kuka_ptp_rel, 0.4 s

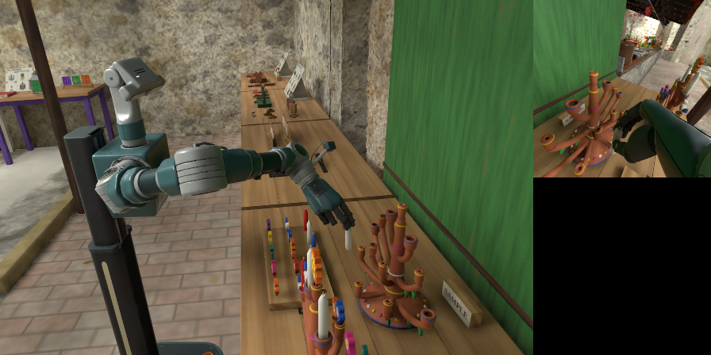R joints 116 34 -118 98 -120 90 -35, 652 -181 235, 48 2 -88, 29 -95 13, 9, tips 14 32 125, 25 57 126, 7 54 125, -10 42 57, -21 41 51. Torso joints 664. Base. Camera 525 -1064 759, -8 91 -40, 100 6 -6

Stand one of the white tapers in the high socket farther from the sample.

PTP_REL {A1 1.86, A2 -8.39, A3 3.57, A4 -19.66, A5 6.36, A6 -0.76, A7 -14.03}
GRIP(0.0)
SET_thumb({thumb_x 1.1, thumb_y 0.1, thumb_z -0.9})
